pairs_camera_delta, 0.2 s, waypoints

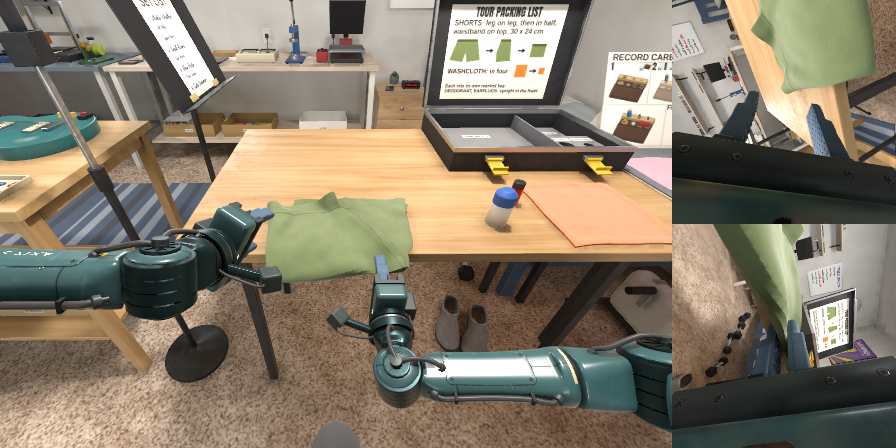R 84 78 560, 0 -61 79, 1 -79 -61, 9. L -131 10 488, 19 -21 96, -51 81 28, 56. Base. Head 0 38. Camera 1188, 0 -79 -62

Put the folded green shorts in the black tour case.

R: position x=+0 y=+1 z=+0 rotation rx=-0.3 ry=+0.0 rz=+0.0 grip=-3 | L: position x=-3 y=-12 z=+11 rotation rx=-1.8 ry=+0.1 rz=+8.0 | base forward=+0 left=+0 turn_left=+0.0 | head pan=+0.1 tilt=+0.0
